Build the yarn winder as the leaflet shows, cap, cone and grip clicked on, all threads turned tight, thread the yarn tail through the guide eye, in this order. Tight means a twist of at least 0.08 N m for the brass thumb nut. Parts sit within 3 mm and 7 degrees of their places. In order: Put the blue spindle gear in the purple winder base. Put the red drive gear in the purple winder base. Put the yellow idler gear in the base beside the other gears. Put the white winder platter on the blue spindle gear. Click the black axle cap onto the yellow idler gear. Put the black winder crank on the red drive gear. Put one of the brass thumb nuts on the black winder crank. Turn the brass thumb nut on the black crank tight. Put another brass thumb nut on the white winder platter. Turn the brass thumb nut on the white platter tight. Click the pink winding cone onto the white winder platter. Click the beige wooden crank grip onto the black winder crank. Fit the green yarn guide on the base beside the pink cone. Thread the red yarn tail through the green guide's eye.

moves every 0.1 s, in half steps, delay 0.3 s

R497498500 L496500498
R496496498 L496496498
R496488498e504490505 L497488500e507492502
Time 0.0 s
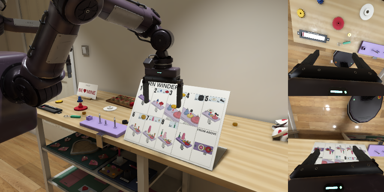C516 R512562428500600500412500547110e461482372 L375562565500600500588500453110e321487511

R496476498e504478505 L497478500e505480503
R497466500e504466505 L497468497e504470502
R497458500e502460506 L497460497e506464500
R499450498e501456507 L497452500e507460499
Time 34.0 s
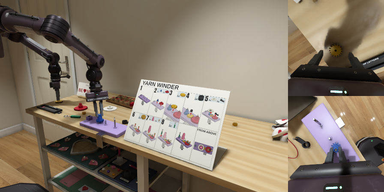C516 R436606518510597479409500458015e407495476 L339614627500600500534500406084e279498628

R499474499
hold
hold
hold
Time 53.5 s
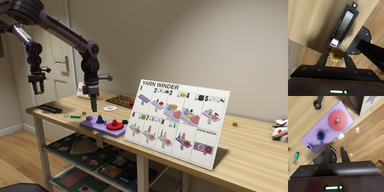C516 R435591497500600500535500406029e395479450 L322595596500600500479500402051e273483632

B501474500
B500469500
B500465500
B500462500
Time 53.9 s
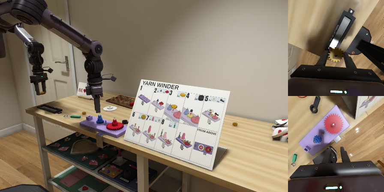C516 R441591493501600500534500406029e401479447 L328595592500600500479500402051e279483628

B501458500
B501455500
B501452500
B500449500
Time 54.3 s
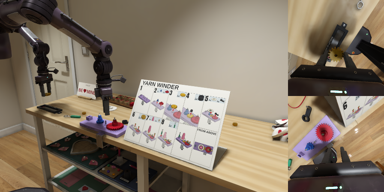C516 R454591484500600500534500406029e413479438 L340595583500600500479500402051e291483619

B500447500
B501446500
B501444500
B501443500
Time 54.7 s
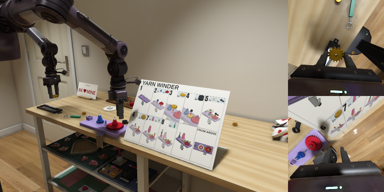C516 R472591472500600500534500406029e431479426 L358595571500600500479500402051e309483607

B501443500
B501443500
B500443501
B500443501
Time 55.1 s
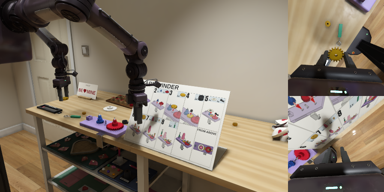C516 R492591458500600500534500406029e452479412 L379595556500600500479500402051e330483593

B501445500
B501446500
B501448500
B501450500
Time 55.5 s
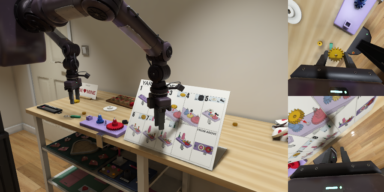C516 R513591444500600500535500406029e473479397 L400595542500600500479500402051e350483578

B501454500
B500457500
B500460500
B500463500
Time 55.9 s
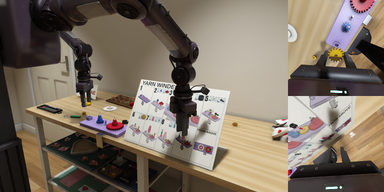C516 R533591430500600500535500406029e492479384 L419595529500600500479500402051e370483565

B500467500
B500472500
B501477500
B501481500
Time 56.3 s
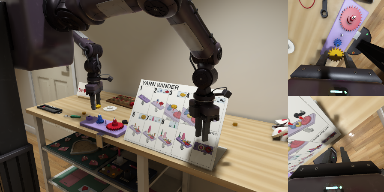C516 R548591420500600500535500406029e507479373 L434595518500600500479500402051e385483555

B500485500
B500490500
hold
hold
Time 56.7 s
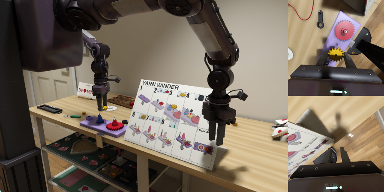C516 R557591414500600500535500406029e516479367 L443595512500600500479500402051e394483549

hold
hold
hold
hold
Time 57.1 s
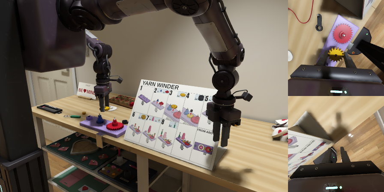C516 R559591412500600500535500406029e518479366 L445595511500600500479500402051e396483547

L499518499
L499538499
L499542499
L497536500
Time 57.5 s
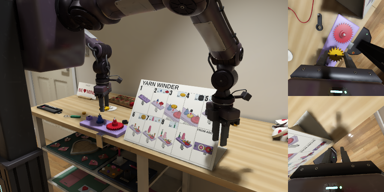C516 R559591412500600500535500406029e518479366 L445595511500600500479500402051e396483547

L497520500
hold
hold
hold
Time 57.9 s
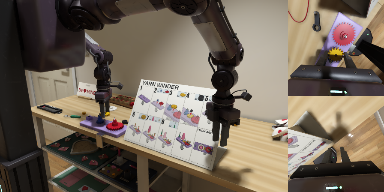C516 R559591412500600500535500406029e518479366 L445603511500600500479500402051e398489546

L497500500
L497504500500502500500
L496506502
L496506499
L496508499
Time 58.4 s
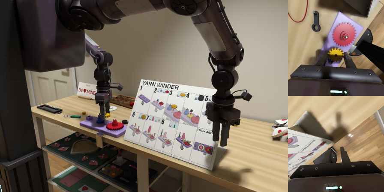C516 R559591412500600500535500406029e518479366 L446604511500600500479500402051e398490546

L497510500
L497510500
L497510500
L497510500
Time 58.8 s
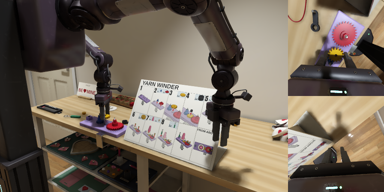C516 R559591412500600500535500406029e518479366 L445606511500600500478500402051e398491546

L497510500
L499510499
L499510499
L497510500e510502495
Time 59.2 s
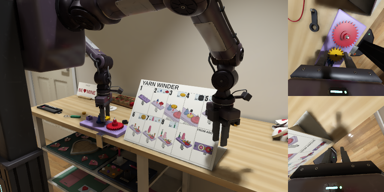C516 R559591412500600500535500406029e518479366 L445608511500600500478500402051e399493546

L497510500
L497510500
L497510500
L497510500
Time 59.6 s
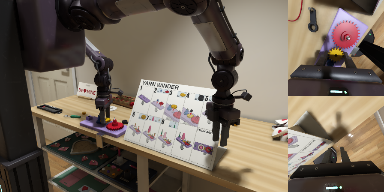C516 R559591412500600500535500406029e518479366 L445611511500600500478500402051e400494545

L499510499
L499510499e500514497
L497508500e496516499
L497506500
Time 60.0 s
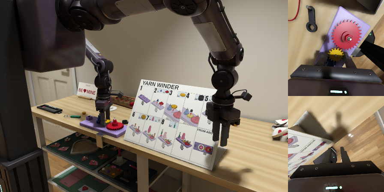C516 R559591412500600500535500406029e518479366 L445614511500600500478500402051e400495545

hold
L497500500
hold
hold
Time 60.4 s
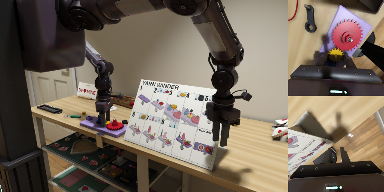C516 R559591412500600500535500406029e518479366 L446615511500600500478500402051e399498544

hold
hold
hold
L497500500500500500511
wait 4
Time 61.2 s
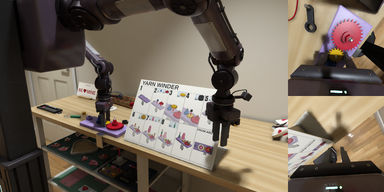C516 R559591412500600500535500406029e518479366 L445615511500600500478500402051e399498545

L497498497
hold
L499480499
L497452500
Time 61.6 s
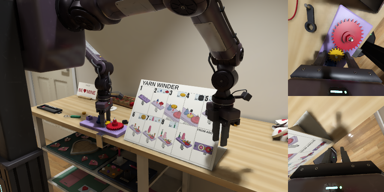C516 R559591412500600500535500406029e518479366 L445615511500600500478500402062e399498545

L495430514501514499500
L493420540506534497503
L491428570507552498500
L489448595508562500500e460448515
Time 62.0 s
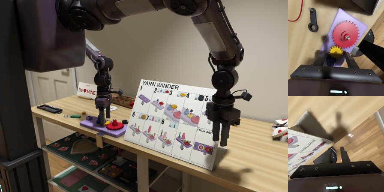C516 R559591412500600500535500406029e518479366 L445608511500600500476500403062e398495546

L490468612510566501500e448478515
L487484618511566502505e451494512
Re503508500 L486496620511568502500e451508509
L487502618513568504500e461514508
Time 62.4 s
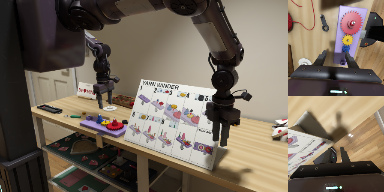C516 R559591412500600500535500406029e518479366 L444594532503600506434506425065e386481551

L487512615514568505500e475514504
Re503504503 L486524614514568505500e483524501
Re503502503 L489536614513568506500e492534500
L488546608515566508503e500544497
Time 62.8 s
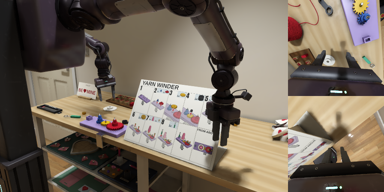C516 R559591412500600500535500406029e518480366 L441595559505599514406509468067e377483552

L492554590515562508500e515548495
L492560566513554506500e522546493
L496560537509538505500e522550490
L499552513504518501500e518548489
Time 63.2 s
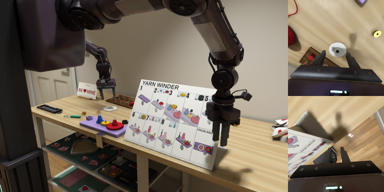C516 R559591412500600500535500406029e518479366 L439605582507598520402504518067e377491552

L499534499e512532492
L498512496e508514497
hold
hold
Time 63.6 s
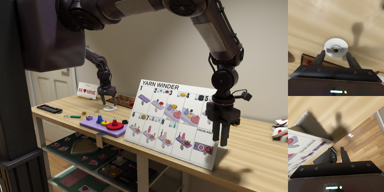C516 R559591412500600500535500406029e518479366 L439615588509597522406500535070e379499550

hold
hold
L497502500501490501485
L497506503501480501500
L499512501500484500500
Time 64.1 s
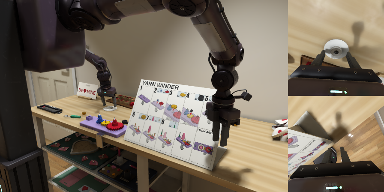C516 R559591412500600500535500406029e518480366 L439616587509597522406501535070e379500550

L497514500
L497510500500498500500
L496506499
hold
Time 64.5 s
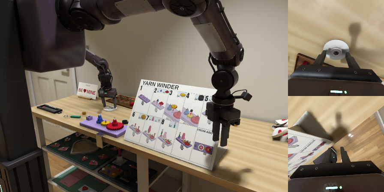C516 R559591412500600500535500406029e518480366 L439618588506597524403500525057e381502549

hold
L499498499500500500475
hold
hold
L497500500
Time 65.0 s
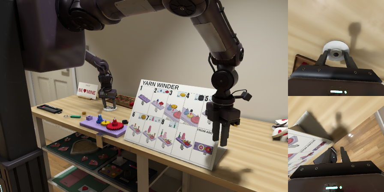C516 R559591412500600500535500406029e518480366 L439620588506597524403500525055e382503549

hold
hold
hold
L496500499500500500490
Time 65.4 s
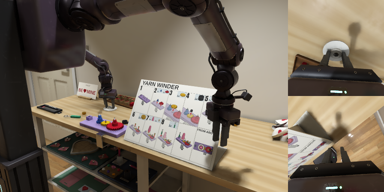C516 R559591412500600500535500406029e518480366 L439620588506597524403500525038e383503549

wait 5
R506466511504500493503 L499478499500504500500
R517432523505498486506 L497456494499512501500
R523408531508498480500 L496444475496534507500
R529396540510498477509 L493444448492560515500
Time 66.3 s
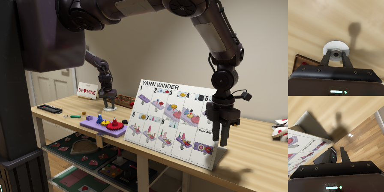C516 R560588414503600501535500406029e517479365 L439618588505597524403499526037e382502549

R533394544510496477500 L494448427491574519500e490460508
R538396548510496477503 L494454411490582518500
R542400555510498477500 L494456405487586515500
R547406561510498477503 L493456407488586513500e494474503
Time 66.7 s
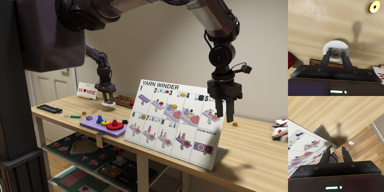C516 R567566422519598508537500407038e512475360 L438606577504598517422493562037e377492552

R550420573510496477500 L493458415488580511500e496478502
R556434581509496476504 L494460427488570508500e499476501
R564460587509498476500 L494466444490554505500e503474500
R567486593509498476500 L494476459493540502500
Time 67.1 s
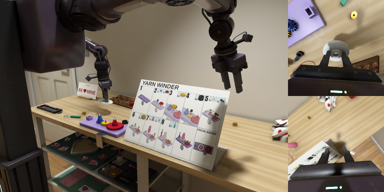C516 R576548434534593515539501408044e513476360 L437598559502600507470494595037e375486552

R567512593510498474500 L498486479496520502500
R559534583509498476500
R547538564508498480500 L499498499500500500500
R532532545506498484500
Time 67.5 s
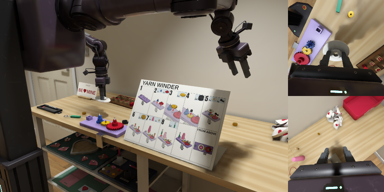C516 R591541454550584522541500409048e522481371 L437591548500600501507499600037e375480553

R514518521
R500504503501500496500
hold
hold
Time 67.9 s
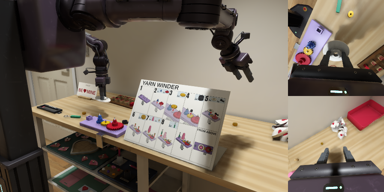C516 R601549467560576526542499409048e527487380 L437591548500600500508500600037e375480552

hold
hold
L497500500
L497500500
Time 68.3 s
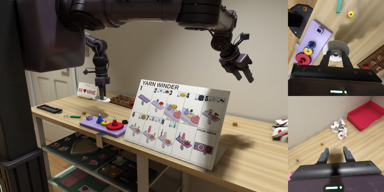C516 R601549467561575527542499409048e527488380 L437591548500600500508500600037e375480552

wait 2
B500499503
B500498510
R497498500 B499495522
B499492533
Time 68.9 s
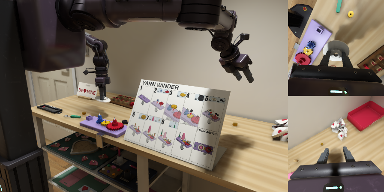C516 R601549467561575527542499409048e527488380 L437591548500600500508500600037e375480552

B498489543
B498488552
B498486560
B498484567
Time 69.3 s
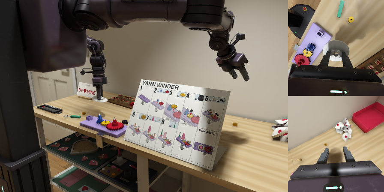C516 R600549481558575531549499413048e534488390 L429591549500600500500500600037e366480547

B498483572
B498483574
B498482575
B498482576
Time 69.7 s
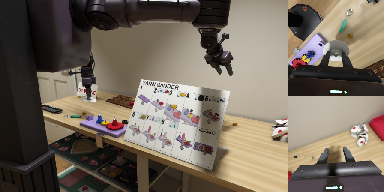C516 R593550509552575541563499422048e543488406 L414591547500600500483500599037e353480536

B499483574
B499484569
B498485564
B498487557
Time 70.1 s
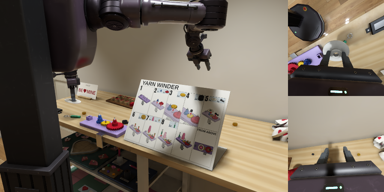C516 R576550546541575552579499439048e551488434 L393591541500600500460500592037e336480517

B498489549
B499491539
B499493529
B499495518
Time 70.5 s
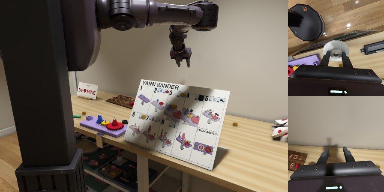C516 R554550574530575559590498456048e552488460 L376591533500600500443500582037e325480497

hold
hold
hold
hold
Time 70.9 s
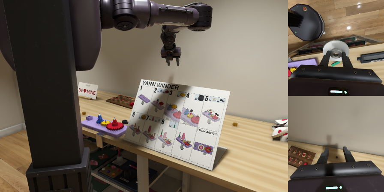C516 R543550586524575561594498465048e551488471 L369591527500600500435500576037e322480487

hold
hold
hold
R498522496498500500500
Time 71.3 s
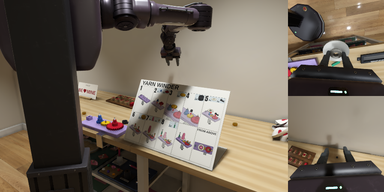C516 R543549585524575562594498465048e551488471 L369591527500600500435500576037e322480487

R498550494494500502500
R500576496492500504500
R500592496490500505500
R498602494490500505500
R498604492490500505500
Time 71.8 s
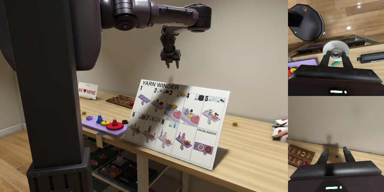C516 R543555585524576560594498465048e551489473 L369591527500600500435500576037e322480487

R498604492490500505500
R498604492490500505500
R498602494490500505500
R500594494490500505500
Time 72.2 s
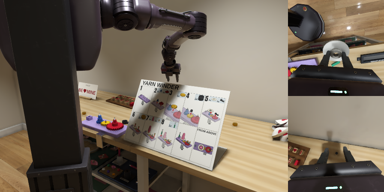C516 R543581585520583553594499465048e547498479 L369591527500600500435500576037e322480487

R500574494492500504500
R500552494494500502500
R498526494
hold
